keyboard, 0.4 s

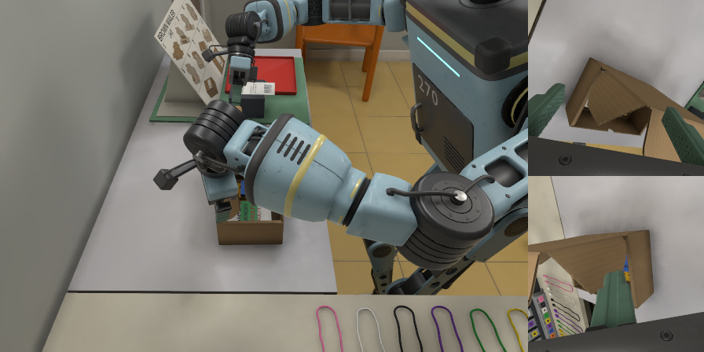R -68 555 852, -10 76 -64, -10 64 76, 0. L -89 515 532, -13 90 42, -29 -44 85, 108. Base. Camera 733, 1 67 74, 100 -1 0

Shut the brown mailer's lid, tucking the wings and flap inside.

R> a13 f1 s12 L> a15 r5 w37 k9 q13 l8
